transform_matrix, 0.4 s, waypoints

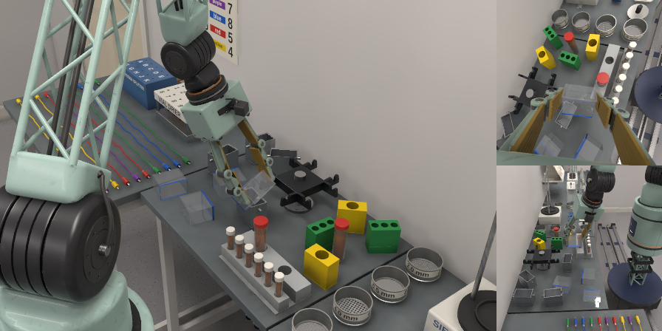R 540 265 165, 30 -26 -92, -94 -23 -25, 75. Camera -90 -620 913, 48 69 -54, 82 -57 1
matrix: 0.144 -0.942 0.303 0.540 -0.939 -0.227 -0.260 0.265 0.313 -0.248 -0.917 0.165; gripper: 0.075

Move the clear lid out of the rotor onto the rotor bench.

matrix: 0.040 -0.971 0.234 0.501 -0.690 -0.197 -0.696 0.300 0.723 -0.134 -0.678 0.156; gripper: 0.067
